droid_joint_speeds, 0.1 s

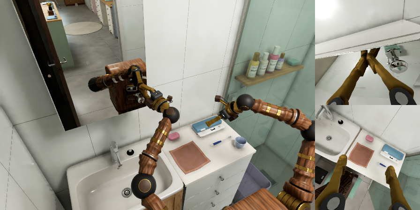R joints 157 34 58 92 -57 -71 -147, 490 -169 1212, 54 15 -83, 26 -97 -1, 100. L joints 121 18 95 68 22 67 -21, 682 147 1384, 96 22 16, 16 4 -99, 0. Torso joints 291. Camera -83 440 1923, 71 -34 -62, -44 -90 -1

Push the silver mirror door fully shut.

[0.02, 0.00, 0.00, 0.02, 0.00, 0.00, 0.02, 0.00, 0.06, 0.17, 0.02, 0.41, 0.03, 0.24, 0.05, 1.00, 0.000]
